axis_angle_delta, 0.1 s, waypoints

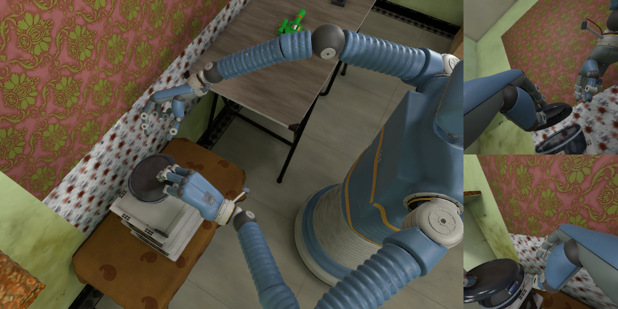R 957 143 475, 5 71 -70, 99 6 14, 56, tips 27 34 198, 42 116 200, 11 116 199, -18 65 107. L 834 321 492, 91 -11 -40, -40 2 -92, 9, tips 27 -57 197, 42 -92 200, 12 -92 200, -18 -69 90. Camera 460 731 1587, 15 -46 -87, -94 -33 1

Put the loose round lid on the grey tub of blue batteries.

right position: 0.0 -0.1 0.0; gripper: 5.7; thumb: 0.0 0.0 0.0; index: 0.0 0.0 0.1; middle: 0.0 0.0 0.0; ring: 0.0 0.0 0.0
left position: 1.8 -0.1 -0.9; gripper: 0.0; thumb: 0.1 -1.4 -0.4; index: -0.2 1.1 -0.4; middle: -0.1 1.3 -0.6; ring: 0.0 0.1 0.0
